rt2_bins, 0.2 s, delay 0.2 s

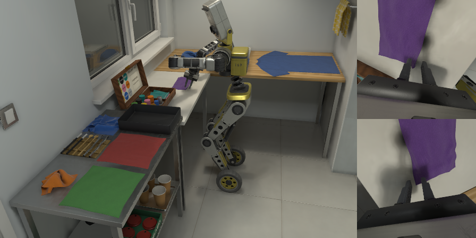R 330 -277 27, 33 0 -94, 94 0 33, 26. L 332 -39 27, 34 0 -94, -94 0 -34, 26. Base. Camera -233 2149 959, 25 -84 -48, -96 -26 -5

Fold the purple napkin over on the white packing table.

0 126 128 136 129 139 128 195 127 128 136 127 140 128 195 128 128 128
